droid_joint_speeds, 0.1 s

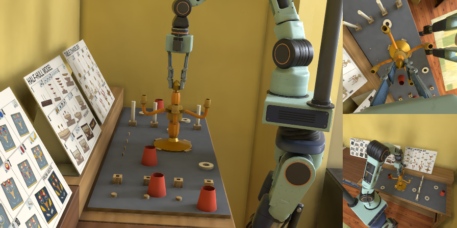R joints 41 22 51 117 -23 51 -73, 440 13 1063, 0 -1 -100, -100 -10 0, 29. Torso joints 439. Base. Camera 8 1759 1418, 24 -94 -26, -96 -26 6

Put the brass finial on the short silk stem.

[-0.02, 0.02, -0.02, 0.01, -0.03, -0.03, 0.02, 0.85, 0.000, 0.000, 0.000, 0.00]
